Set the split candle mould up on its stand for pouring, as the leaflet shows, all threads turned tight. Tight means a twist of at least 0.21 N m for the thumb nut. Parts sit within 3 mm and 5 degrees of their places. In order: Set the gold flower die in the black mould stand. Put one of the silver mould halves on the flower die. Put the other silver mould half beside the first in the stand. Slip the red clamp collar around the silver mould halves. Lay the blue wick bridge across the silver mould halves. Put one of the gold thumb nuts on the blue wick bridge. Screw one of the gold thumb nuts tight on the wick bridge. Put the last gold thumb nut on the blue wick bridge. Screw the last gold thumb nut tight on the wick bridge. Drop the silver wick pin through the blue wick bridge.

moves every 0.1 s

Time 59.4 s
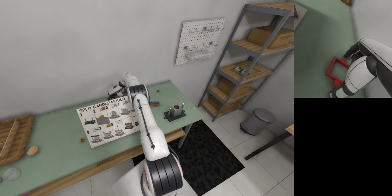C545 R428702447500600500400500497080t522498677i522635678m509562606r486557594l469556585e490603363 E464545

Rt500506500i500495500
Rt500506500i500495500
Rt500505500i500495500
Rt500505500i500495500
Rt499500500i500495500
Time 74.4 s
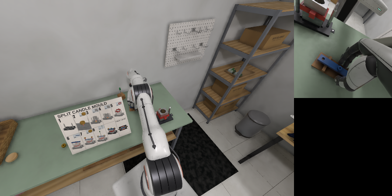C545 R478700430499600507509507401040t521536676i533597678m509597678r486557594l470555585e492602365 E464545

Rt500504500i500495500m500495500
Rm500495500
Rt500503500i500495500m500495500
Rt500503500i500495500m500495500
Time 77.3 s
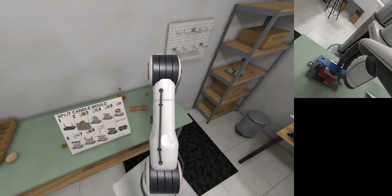C545 R530669400497600509538509408017t522545676i534584678m510583678r485561579l469559572e512551337 E464545

R501504499499500499500
hold
hold
hold
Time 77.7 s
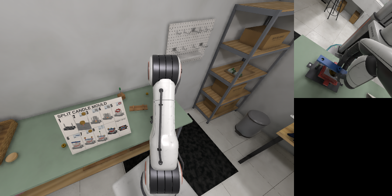C545 R530670399497600508538508408017t522545676i534584678m510583678r485561579l469559572e512551337 E464545

hold
hold
R501502501
hold
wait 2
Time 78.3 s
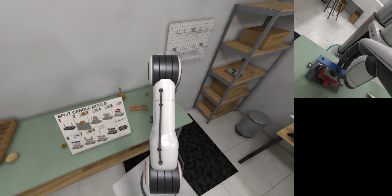C545 R530670399497600508538508408017t522545676i534584678m510583678r485561579l469559572e512551337 E464545

R499503501497500499500
R498505500495500498500t503517495i498491497
R498507500497499498500
R499508499
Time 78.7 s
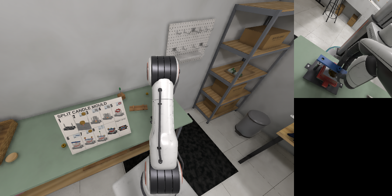C545 R529672398499600504538504408017t522545676i534584678m510583677r485561579l469559572e511553339 E464545

R501507500
R501507502
hold
R500503502
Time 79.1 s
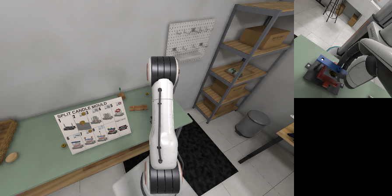C545 R530673398500600504539504408017t522545676i534584678m510583677r485561579l469559572e511554340 E464545

hold
hold
R500506502
R500510502
R501510502
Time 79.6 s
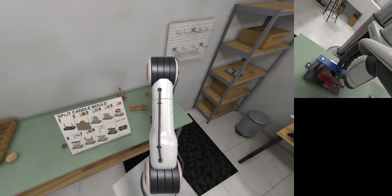C545 R530676398500600504538504408017t522545676i534584678m510583677r485561579l469559572e511555341 E464545

R501508502
hold
R500502502
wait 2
R500502502t501509498i499495499m499496499
Rt500499500i500499500m500499500
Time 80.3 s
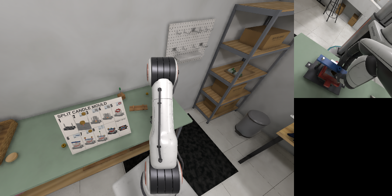C545 R530677398500600504539504408018t522545676i534584678m509584678r485561579l469559572e511555342 E464545

Ri500501500m500501500
R500500502t500498500i500502500m500502500
R500491502t500499500i500503500
R499480500t500498500i500503500m500503500
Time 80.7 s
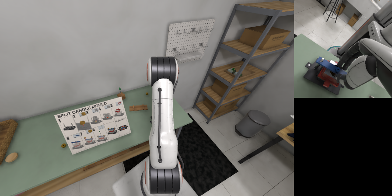C545 R530674398499600504539504408022t522543676i534587678m509586678r485561579l469559572e511555341 E464545

R493473489499500500500t500496500i500506500m500507500r500497504l501498503
R485474477499499500500t500498500r501496505l501497505
R476485467499498500500i500504500m500505500r500497509l501497508
R471498462498499499500r500499506
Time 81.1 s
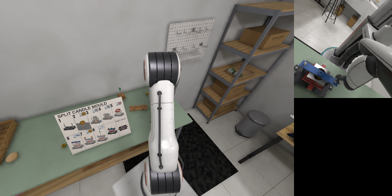C545 R521665386499600504540504409031t522540676i534592678m509593678r486557587l469556579e509546330 E464545

R471510471497502499500
R473517482497504500500r500500503l501500502
R480517491t499499501r500500503l501500503
R487512495498502501500r500500503
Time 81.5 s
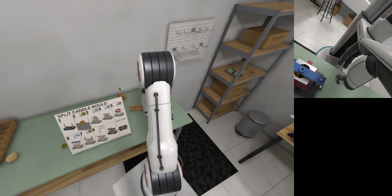C545 R511670378501600501537501407032t521540677i534593678m509593678r486557591l470556583e505544328 E464545

R494506498r500500503l500500502
hold
R500502502l500500501
hold
hold
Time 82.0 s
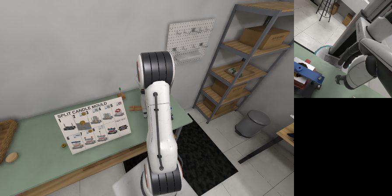C545 R510671377500600501536501407033t521539677i534593678m509593678r486557593l470556584e504545329 E464545

B501505500
B503513500
B506522500
B508531500
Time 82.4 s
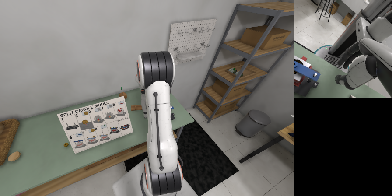C545 R511671377500600500536500407033t521539677i534593678m509593678r486557593l470556585e507544328 E464545

B510540501
B511547501
B512553501
B514558500
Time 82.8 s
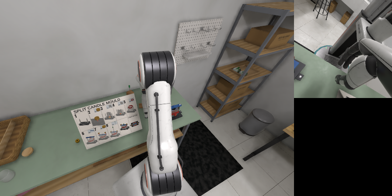C545 R512670377500600501536501407033t521539677i534593678m509593678r486557593l470556585e507544327 E464545

B515562500
B516565501
B516567501
B516566501
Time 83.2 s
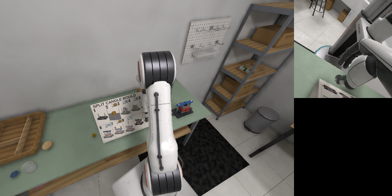C545 R513670377500600501536501407032t521539677i534593678m509593678r486557593l470556585e508544327 E464545

B516566500
B516564500
B515559501
B513556501
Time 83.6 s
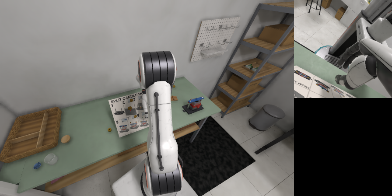C545 R513670377500600501536501407032t521539677i534593678m509593678r486557593l470556585e509544327 E464545

B512550500
B511542500
B509535501
B506528500
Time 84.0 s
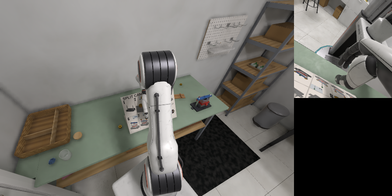C545 R513671374500600500536500407032t521539677i534593678m509593678r486557593l470556585e509543323 E464545

B504519500
B502509500
hold
hold
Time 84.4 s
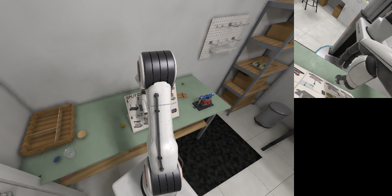C545 R512671374500600501536500407033t521539677i534593678m509593678r486557593l470556585e506543323 E464545

hold
R499499498t500501500 B500500500
R491498494500499500500t500495500i500505500m500505500
R479498489500497500500
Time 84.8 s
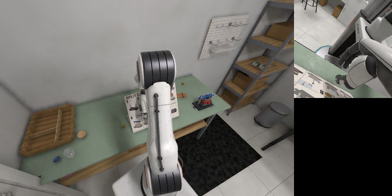C545 R509670373500600500537500407034t521539677i534594678m509594678r486557593l470556585e505543322 E464545

R465497483500494500500
R453496480500490500500i500502500
R446496478500486500500
R443497481500485501500
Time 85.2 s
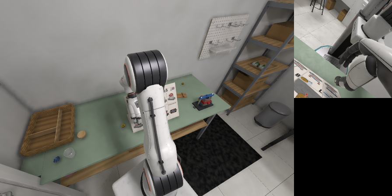C545 R490669366501600501550500413042t521535677i534598678m509598678r486557593l470556585e497540316 E464545

R441500487499488501500
R441503497499493501500
R444507511499501502500
R448512524499510502500
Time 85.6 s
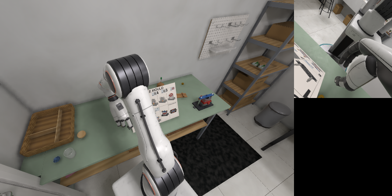C545 R464670365502600501559499419043t521535677i534598678m509598678r486557594l470556585e485545319 E464545

R456519534500516502500
R465526537500518502500
R480531531501514503500
R492533523501509503500
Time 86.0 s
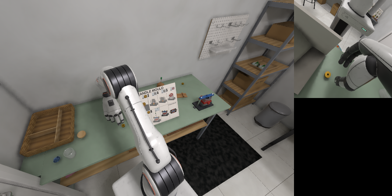C545 R448681378502600499539498408043t521534677i534598678m509598678r486557594l470556585e476562334 E464545

R500526513
R504517508502501502500
R505508504502501502500
hold
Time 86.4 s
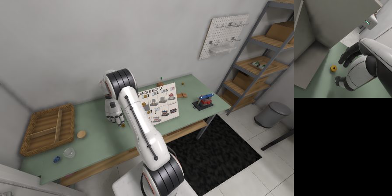C545 R448689382501600500535499406043t521534677i534598678m509598678r486557594l470556585e475568338 E464545

hold
hold
hold
hold
R501499499
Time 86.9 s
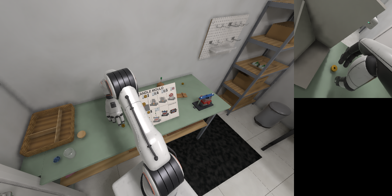C545 R448689382500600500535500406043t521534677i534598678m509598678r486557594l470556585e476567338 E464545

R502498498
hold
hold
hold
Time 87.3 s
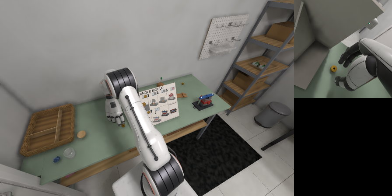C545 R448689382500600500535500406043t521534677i534598678m509598678r486557594l470556585e476566338 E464545

R508508495
R513518490
R513524490
R510525493
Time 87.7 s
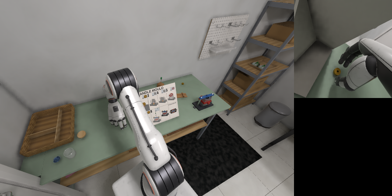C545 R452697379500600500535500406043t521534677i534598678m509598678r486557594l470556585e476567338 E464545

R506521496500499500500
R503515498
R501508499
hold
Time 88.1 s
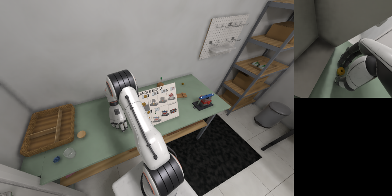C545 R453702378500600501535501406042t521535677i534598678m509598678r486557594l470556585e475570340 E464545

hold
Rt500506500i500495500m499495500
hold
Rt500506500i500495500m500495500
R502502499t500507499i500495500m500495500
